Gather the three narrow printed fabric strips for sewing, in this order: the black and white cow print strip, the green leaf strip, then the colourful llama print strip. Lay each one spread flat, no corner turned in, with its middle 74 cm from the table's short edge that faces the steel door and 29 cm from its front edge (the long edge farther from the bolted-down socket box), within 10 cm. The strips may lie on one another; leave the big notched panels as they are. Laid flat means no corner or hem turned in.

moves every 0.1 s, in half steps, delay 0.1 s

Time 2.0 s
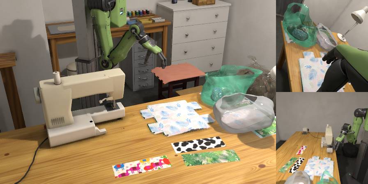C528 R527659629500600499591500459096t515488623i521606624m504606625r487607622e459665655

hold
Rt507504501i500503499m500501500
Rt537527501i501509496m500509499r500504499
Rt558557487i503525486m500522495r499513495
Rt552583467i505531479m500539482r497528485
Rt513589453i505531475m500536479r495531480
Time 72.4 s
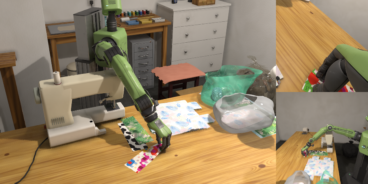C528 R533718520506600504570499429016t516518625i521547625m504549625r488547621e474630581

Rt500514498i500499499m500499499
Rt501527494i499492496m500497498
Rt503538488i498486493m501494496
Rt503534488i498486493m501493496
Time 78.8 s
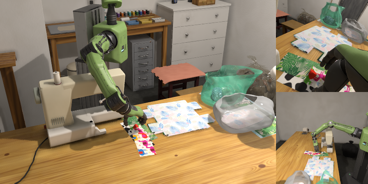C528 R496706551491596526590497543057t515511625i521583626m504583625r487584621e447624576

R506506511498494499500t500511500i500488500m500488500r500488500
R509514519495488496500m500488500r500488500
R513516525495486496500t500511500i500488500m500488500r500488500
R513516525496488498500t500508500i500494500m500495500r500495500
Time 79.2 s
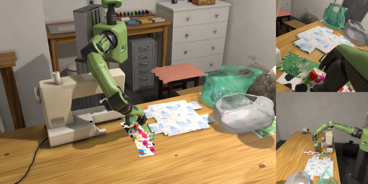C528 R498709555491597523586496550032t515522625i521570626m504569625r488570621e448623576

R510516522496488498500t500503500i500496500m500496500r500496500
R507518518495490498500m500499500
R505516513495490498500t500503499i500496499m500497499
R503516508495492498500t500502500i500499500m500499500
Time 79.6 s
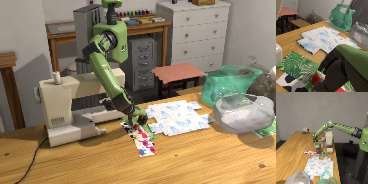C528 R499712558491598519582497557025t515526624i521566625m504567625r488568621e450623576

R502518505493492497500
R501520503491492496500
R499520502491492496500i500501500
R499518502493494497500
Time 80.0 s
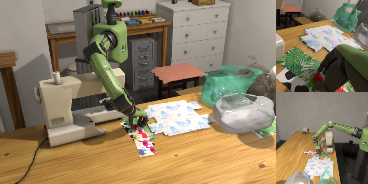C528 R499716558492599513579498561025t516527625i521566626m504566625r488568621e451623576

R499514502493494497500
R499510502495494498500
R500510500496496498500
Rt499500500m500502501
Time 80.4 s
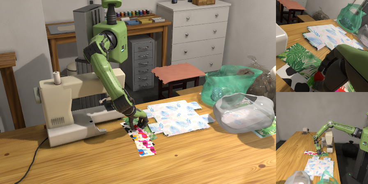C528 R500717558494599509577499564025t517526625i521567625m504565624r488568621e451623576

hold
Rt498501499
Rt497499499i500502500m499505501r500502500
R495508498500498500500m499506502
R493508497t497496500i500505500m499510502r500504500
R491506496502498501500t497495500i500505500m500510502
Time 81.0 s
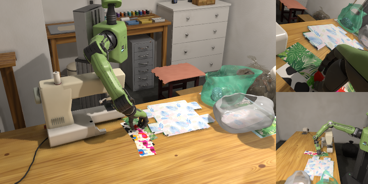C528 R499717558494599509576499565026t516526624i521568625m504567624r487569621e452623576

R491506496t497492501i500506500m500512503r500504500
R491506496t498491501i500505500m500512503r500504500
R488506497501500503500t499490501i500504500m500513503r500504500
R488508497t500489500i500503500m500514502r500504500
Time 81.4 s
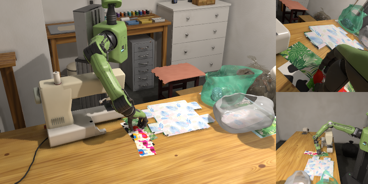C528 R498717557494599509576499565038t513521624i521575625m504573624r487574622e451624576

R490508498503500503500t500490500i500502500m500514502r500504500
R490508498t502497500i500503500m500513502r500504500
R492508499503502503500t502502500m500511502
R494508499
